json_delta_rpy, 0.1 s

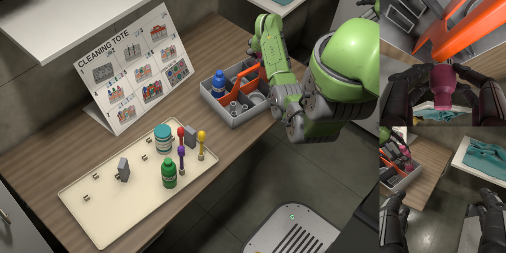R 326 -489 259, 73 16 -67, 36 -92 18, 126, tips 18 -74 147, 18 74 147, -18 74 147, -18 -74 147. L 517 -244 123, 26 -40 -88, 84 54 0, 31, tips 19 23 146, 18 -24 146, -18 -24 145, -18 24 146. Base. Camera -79 778 1204, 41 -43 -80, -73 -68 -1

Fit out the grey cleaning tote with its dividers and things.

{"left": {"position": {"x": 0.0, "y": 0.2, "z": -1.1}, "rotation": {"roll": 0.4, "pitch": 0.3, "yaw": 0.0}, "grip": 0.13}}
